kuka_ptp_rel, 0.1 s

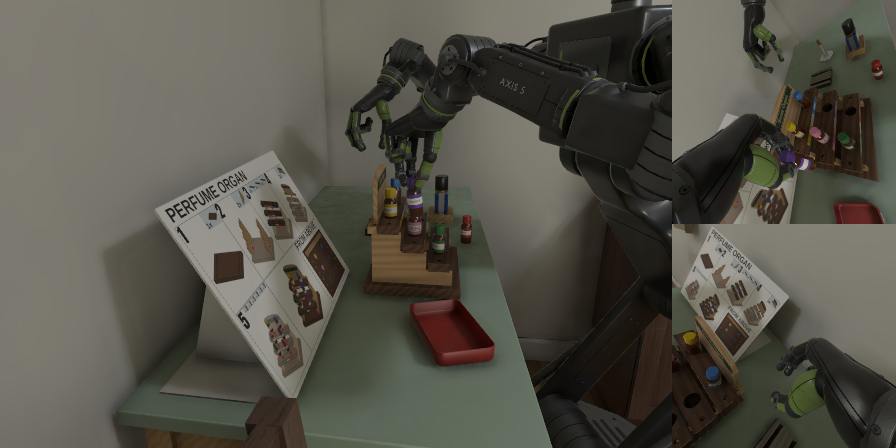R joints 70 59 -59 122 66 -75 54, 465 -177 1032, -3 20 -98, 99 17 0, 32, tips 15 23 124, 24 70 126, 6 70 126, -10 40 66, -21 39 60. L joints 67 50 -60 121 78 -66 -3, 430 95 1008, 13 -3 -99, -38 92 -7, 13, tips 16 -31 124, 24 -60 126, 7 -59 125, -10 -43 57, -21 -41 52. Torso joints 430. Base. Camera 594 846 1185, -4 -95 -31, -100 5 -4

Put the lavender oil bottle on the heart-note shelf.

L: PTP_REL {A1 0.59, A2 -1.96, A3 0.14, A4 -1.39, A5 2.82, A6 -0.49, A7 -4.03}
L: GRIP(0.0)
